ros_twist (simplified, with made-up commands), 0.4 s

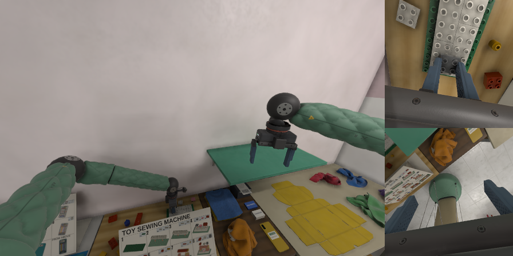R 610 -199 581, 0 0 -100, 0 -100 0, 110. L 739 248 55, 0 0 -100, -93 -37 0, 24. Base. Camera 158 16 873, 92 16 -36, 17 -99 0

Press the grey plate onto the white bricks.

right_twist: {linear: {x: 0.000, y: 0.000, z: 0.000}, angular: {x: 0.00, y: 0.00, z: 0.00}}
right_gripper: {position: 0.110}
left_twist: {linear: {x: 0.000, y: -0.001, z: -0.015}, angular: {x: 0.00, y: 0.00, z: 0.00}}
left_gripper: {position: 0.011}
cmd_vel: {linear: {x: 0.000, y: 0.000}, angular: {z: 0.000}}
